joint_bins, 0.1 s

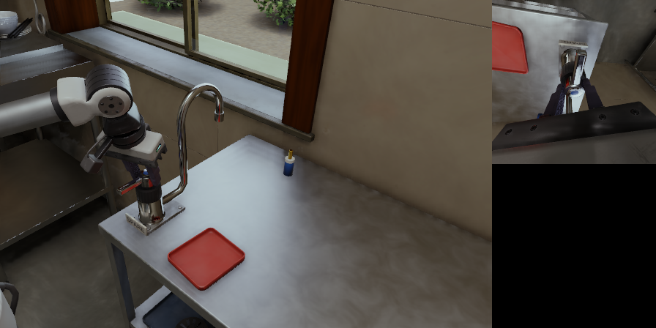R joints -99 97 70 124 88 92 127, 603 254 120, 27 14 -95, -45 89 0, 35. Torso joints 532. Base. Camera 306 -305 584, 60 56 -57, 71 -70 5

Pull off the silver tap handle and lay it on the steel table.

128 129 127 128 127 128 128 1 128 128 128 128
